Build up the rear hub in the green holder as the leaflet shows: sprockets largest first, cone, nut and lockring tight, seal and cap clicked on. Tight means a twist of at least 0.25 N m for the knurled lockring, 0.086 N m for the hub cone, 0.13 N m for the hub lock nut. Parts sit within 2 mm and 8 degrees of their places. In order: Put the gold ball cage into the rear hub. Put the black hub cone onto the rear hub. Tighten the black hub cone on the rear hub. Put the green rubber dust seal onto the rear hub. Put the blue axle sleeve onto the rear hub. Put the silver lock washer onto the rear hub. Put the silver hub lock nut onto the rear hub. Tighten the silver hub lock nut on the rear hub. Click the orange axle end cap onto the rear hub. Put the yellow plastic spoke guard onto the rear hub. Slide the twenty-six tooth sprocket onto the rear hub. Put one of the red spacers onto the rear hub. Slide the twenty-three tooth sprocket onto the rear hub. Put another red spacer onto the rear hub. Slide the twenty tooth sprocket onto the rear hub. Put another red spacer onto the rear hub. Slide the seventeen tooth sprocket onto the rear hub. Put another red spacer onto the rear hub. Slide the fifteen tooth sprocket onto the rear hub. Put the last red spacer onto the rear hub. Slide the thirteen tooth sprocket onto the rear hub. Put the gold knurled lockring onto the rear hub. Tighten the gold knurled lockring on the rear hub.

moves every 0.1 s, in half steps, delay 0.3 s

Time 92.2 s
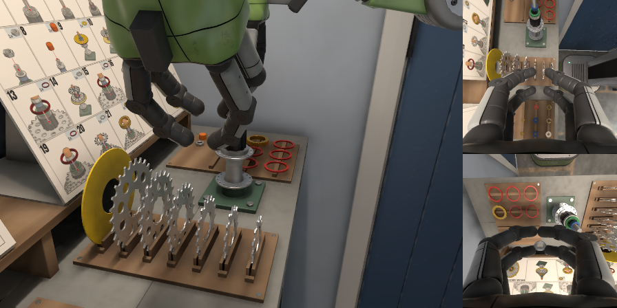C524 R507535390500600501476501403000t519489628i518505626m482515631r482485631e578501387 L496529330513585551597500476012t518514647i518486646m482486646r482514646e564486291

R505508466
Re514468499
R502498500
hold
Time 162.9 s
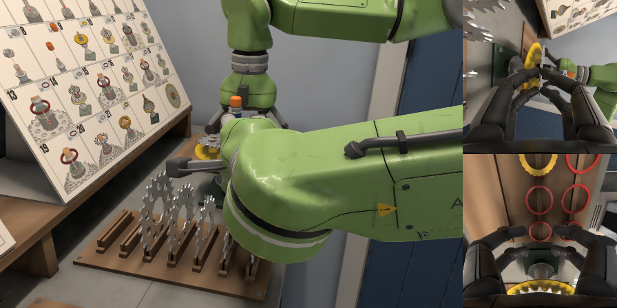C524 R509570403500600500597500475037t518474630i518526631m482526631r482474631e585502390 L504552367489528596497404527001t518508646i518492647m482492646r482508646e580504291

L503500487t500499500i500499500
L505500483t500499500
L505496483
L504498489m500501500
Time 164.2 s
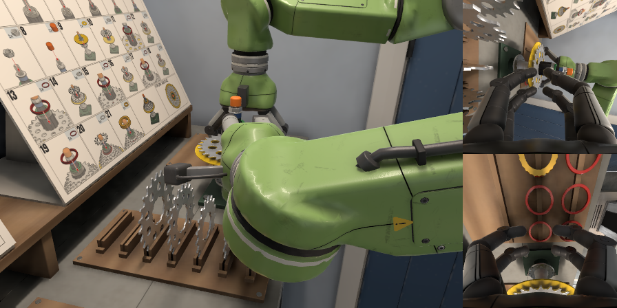C524 R509571403500600500597500475037t518474630i518526631m482526631r482474631e585503390 L505549361492528596501404529011t518514646i518487646m482487646r482514646e581502290

R500510500t500512500i500487500m500488500r500512500 L483484487487534533500m500499500
Rt500510500m500495500r500505500 L478486484484538540500
R504502499t500496499i500500499m500499499r500501499 L476484483482540541500
Rt500497498i500496497m500494497r500504497 L473484479480542543500
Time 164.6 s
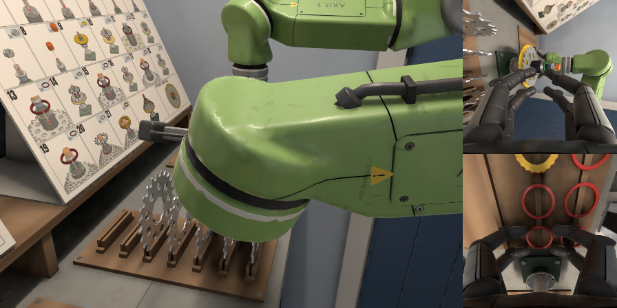C524 R509576403500600500597500475027t518478631i518522631m482521631r482479631e584504390 L502543357501534594520408533012t518514646i518486646m482486646r482514647e574500290

Rt500498497i500496496m500493496r500506496 L471484479480542543500
R502502502t500501499i500496498m500495498 L469486478480542543500
Rr500506498 L469488480480542541500
L471492477482540541500
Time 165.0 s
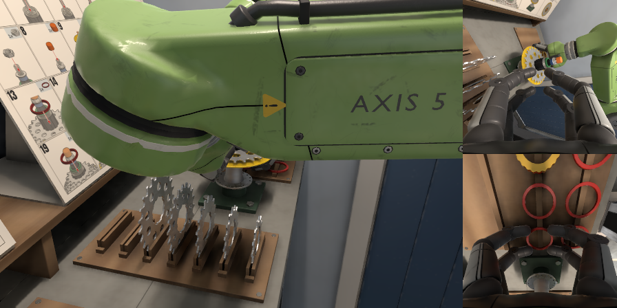C524 R509576403500600500597500475024t518478630i518518630m482518630r482480630e585504390 L496540353516549585559426532012t518514646i518486646m482485646r482514647e562497291

L471496477482540541500
L470500476482540543500
L466502474480540543500
L468508472480540543500
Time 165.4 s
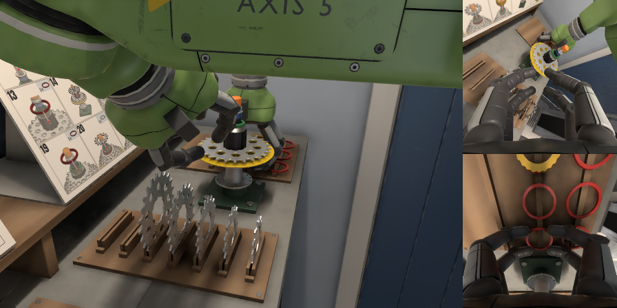C524 R509576403500600500597500475024t518478630i518518630m482518630r482480630e585504390 L491539348522563574582447520012t518514646i518486646m482485646r482514647e552493293

L468510472482540541500
L475510477483536538500
L482508483485532536500
L490508490486526530500
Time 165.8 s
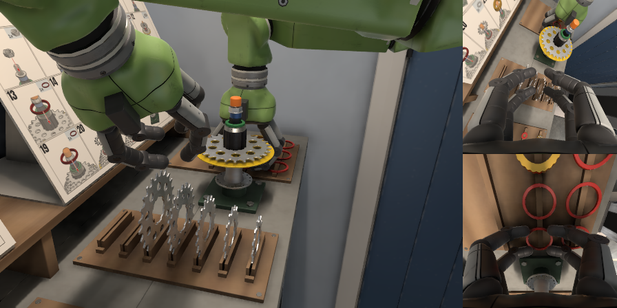C524 R509576403500600500597500475024t518478630i518518630m482518630r482480630e585504390 L483541342520579557598479496012t518514646i518486646m482485646r482514647e547492295

L491510494490520522500
L491520498494512511500
L492530502
L496524503
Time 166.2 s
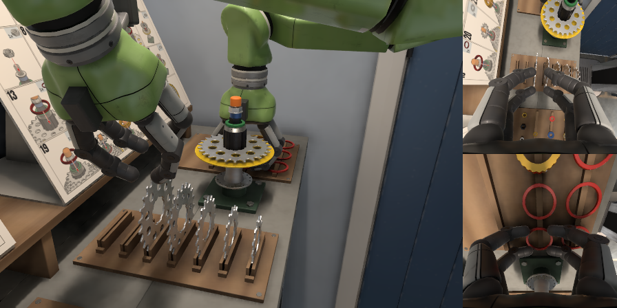C524 R509576403500600500597500475024t518478630i518518630m482518630r482480630e585504390 L479543339513587547598497479012t518514646i518486646m482485646r482514647e547494296

hold
L502498502500500502500
hold
R502500500 L502500502
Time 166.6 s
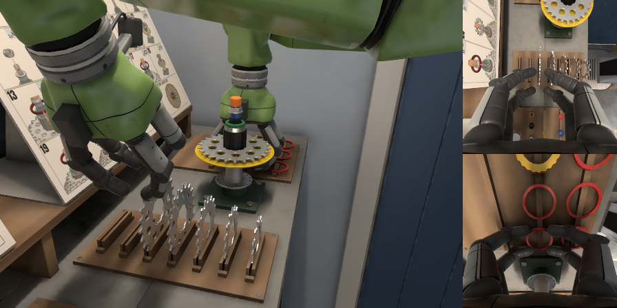C524 R509576403500600500597500475024t518478630i518518630m482518630r482480630e585504390 L477548339512588546597499475012t518514646i518486646m482485646r482514647e546495297

R502496500 L503510505
R502486500 L504518511
R503460504 L505522513
R503432505 L507522513t500498500i500502500m500502500r500496499
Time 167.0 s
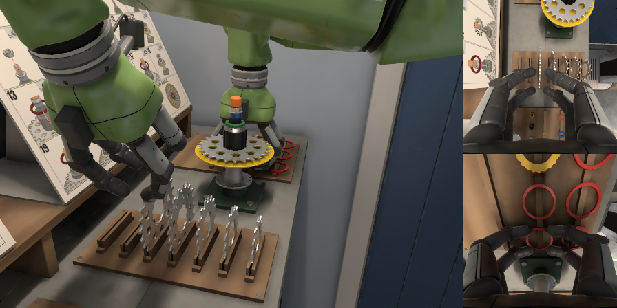C524 R509576403500600500597500475024t518478630i518518630m482518630r482480631e585504390 L478549339512588546597500475012t518514646i518486646m482485646r482514647e546496297

R503410504 L506516509t500495500i500504500m500504500r500494499
R502398500 L505510505
R500394490500498498500 Lt500495500i500504500m500504500r500495500
R497396476 Lt500495500i500504500m500504500r500496500
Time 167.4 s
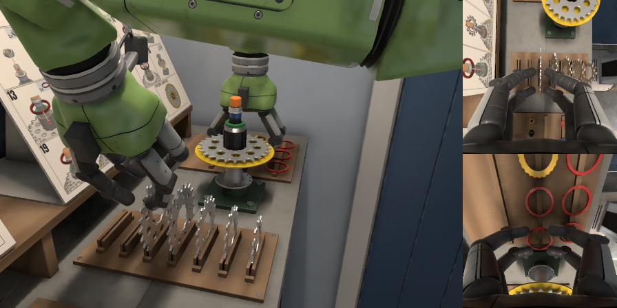C524 R509564404499600500597501475024t518478630i518518630m482518630r482480631e586501390 L478553342512588546597500475008t518512646i518487646m482487646r482512646e547497298

R492400463 Li500504500m500504500r500496500
R490408451 Lt500496500i500501500m500504500r500496500
R486432433e478456482 Lt500499499i500501499m500501499r500499499e498502500
R483458420e475470477 Lt500491495i500513494m500512494r500487494
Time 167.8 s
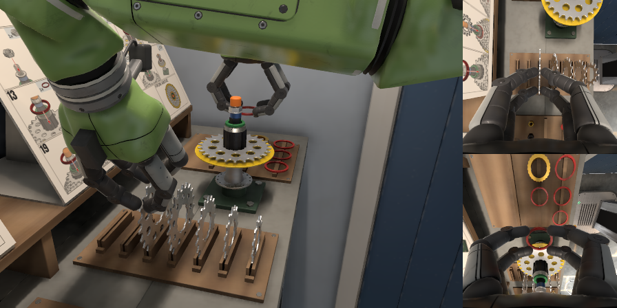C524 R508546401499600500597501476024t518478630i518518630m482518630r482480631e584493389 L478554342512588546597500475000t518507647i518491646m482491646r482507646e547497298

R484486424e477488478 L502500500t500484490i500525486m500524486r500477486
R487508435r500507497e482502481 Lt500479488i500531481m500530482r500470481
R492530461498500500500i500497499
R498548482
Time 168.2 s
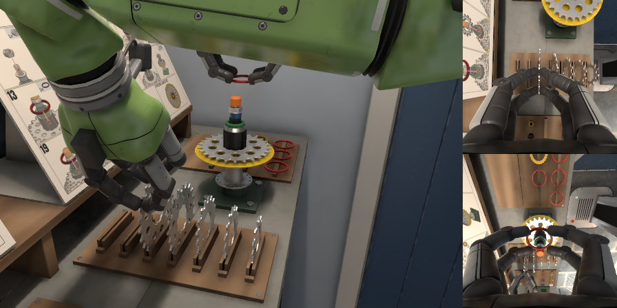C524 R505534385500600501597500476024t518478630i518518630m482518630r482480631e580487384 L478554342512588546597500475000t518505646i518492646m482492646r482505646e547498298

R503558495 Lr500472482
R504552499t500501499
R504532501
R502512500
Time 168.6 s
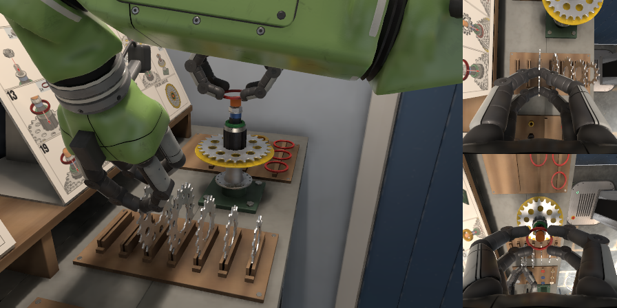C524 R503541380501600500597499476024t518478630i518518630m482518630r482480631e579491383 L478554342512588546597500475000t518504645i518493646m482493645r482505645e547498298

hold
hold
R504500501
R505504503
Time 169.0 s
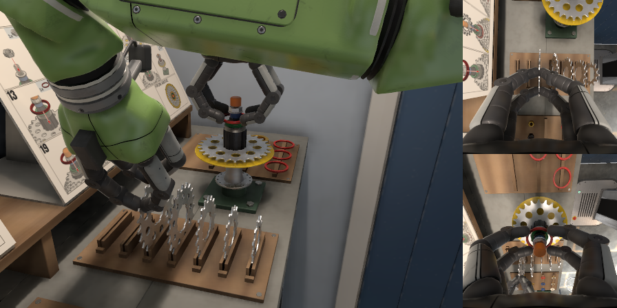C524 R503547380500600500597500476024t518478630i518518630m482518630r482480631e580493383 L478554342512588546597500475000t518504645i518493646m482493645r482505645e547498298

R505506503
R502506502
R502506500
R502506500
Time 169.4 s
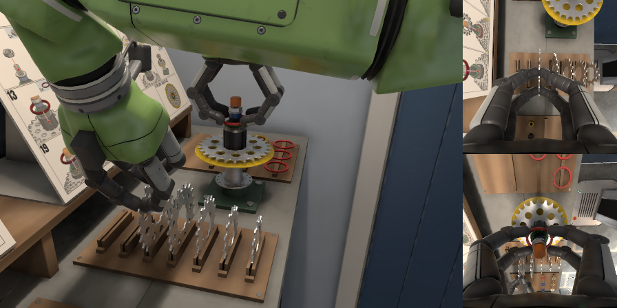C524 R504548380500600500597500476024t518478630i518518630m482518630r482480631e580494383 L478554342512588546597500475000t518504645i518493646m482493645r482505645e547498298

R502506500
R502508500
R502514500
R502524500
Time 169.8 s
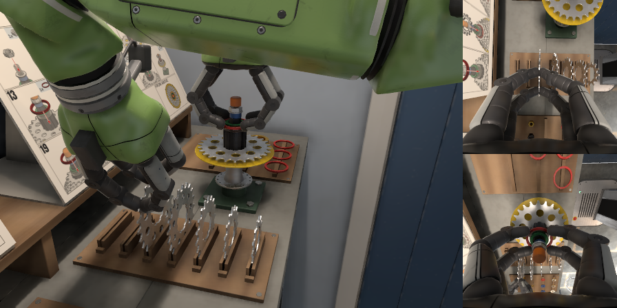C524 R504549380500600500597500476024t518478630i518518630m482518630r482480631e580495383 L478554342512588546597500475000t518504645i518493646m482493645r482505645e547498298

R502528500
R502528500
R502520502
R504512501i500498500m500497499r500505498
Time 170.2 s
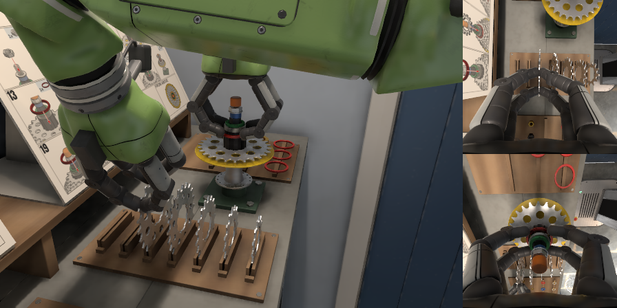C524 R503555380500600500597500476024t518478630i518518630m482518630r482480631e580496383 L478554342512588546597500475000t518504645i518493646m482493645r482505645e547498298

Ri500499500m500499500r500502499
R502498500t500499500i500501500m500501500r500499500
Rt500498500
Rt500497500i500502500m500502500r500498500
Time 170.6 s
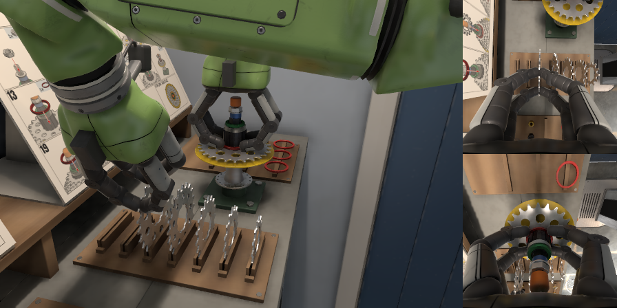C524 R504557380500600500597500476024t518478630i518518630m482519630r482480631e581498383 L478554342512588546597500475000t518504645i518493646m482493645r482505645e547498298

Rt500497500i500503500m500503500r500497500
Rt500496500i500506500m500507500r500494500
Rt500498501i500506500r500495500
Ri500504500m500504500r500497500
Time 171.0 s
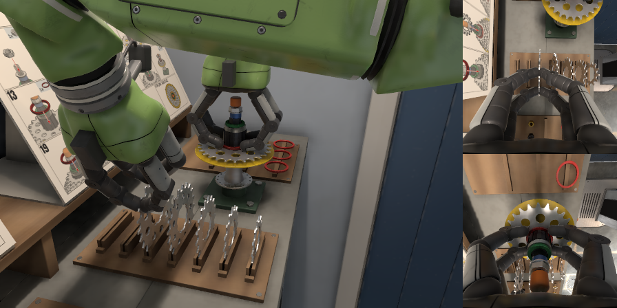C524 R503557380500600500597500476029t518476629i518520630m482520630r482478631e581498383 L478554342512588546597500475000t518504645i518493646m482493645r482505645e547498298

R504494499 L502492502
R504468499 L503464505
R502438502 L506434511
R504418509 L508408517
